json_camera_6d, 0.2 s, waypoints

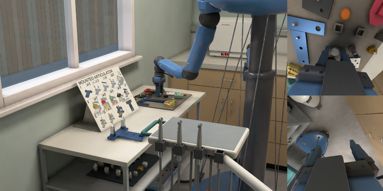R 777 -125 2739, 1 96 29, 82 -17 55, 94. L 109 -14 2573, 1 96 29, 43 -26 86, 40. Base. Camera 1563, -1 -96 -29
{"right": {"position": [0.777, -0.125, 2.739], "rotation": [-0.572, -0.232, 0.786, 0.820, -0.173, 0.546], "gripper": 0.094}, "left": {"position": [0.109, -0.014, 2.573], "rotation": [-0.904, -0.113, 0.413, 0.428, -0.263, 0.864], "gripper": 0.040}, "base": [0.000, 0.000, 0.000]}

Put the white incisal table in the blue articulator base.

{"right": {"position": [0.777, -0.126, 2.739], "rotation": [-0.572, -0.232, 0.786, 0.820, -0.173, 0.546], "gripper": 0.094}, "left": {"position": [0.109, -0.014, 2.573], "rotation": [-0.900, -0.116, 0.421, 0.436, -0.262, 0.861], "gripper": 0.022}, "base": [0.000, 0.000, 0.000]}
